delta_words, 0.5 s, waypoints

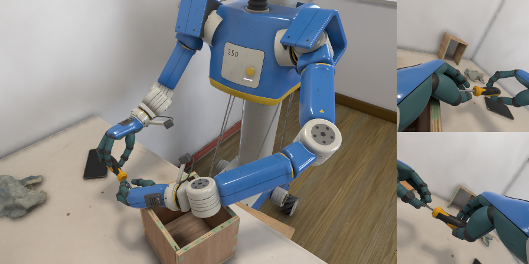R -240 581 642, -25 84 -48, -72 -49 -48, 23, tips 14 25 124, 23 62 124, 6 65 124. L -178 584 558, -53 38 76, 83 2 56, 10, tips 15 -34 124, 23 -59 126, 7 -59 125. Base. Camera 1443, 0 59 81, 100 0 0

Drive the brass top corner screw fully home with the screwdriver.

R left 1 down 2 near 4 tipaway 26 tipright 38 close 15t504527491i500491497m500490496 L down 6 away 3 tipaway 2 tipleft 1 close 10t500495500i500506500m500505500 B501500500
